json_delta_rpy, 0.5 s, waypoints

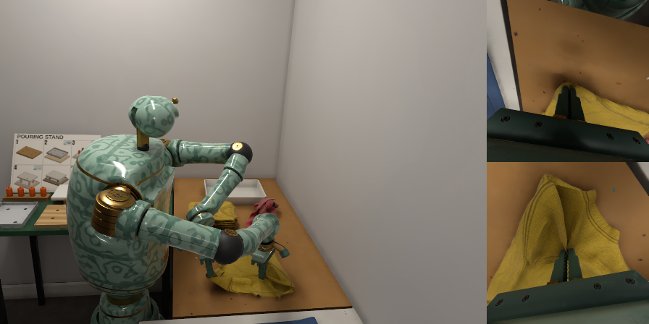R 495 33 28, 2 5 -100, -37 -93 -6, 5. L 315 -35 69, 19 4 -98, -20 98 0, 2. Base. Camera 441 -1140 878, -3 94 -34, 100 6 7

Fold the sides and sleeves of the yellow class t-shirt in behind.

{"right": {"position": {"x": -2.3, "y": -0.3, "z": 13.5}, "rotation": {"roll": -0.4, "pitch": 0.1, "yaw": 0.2}, "grip": 0.06}, "left": {"rotation": {"roll": 0.0, "pitch": 0.0, "yaw": -0.1}, "grip": 0.00}, "base": {"forward": 0.0, "left": 0.1, "turn_left": 0.0}}
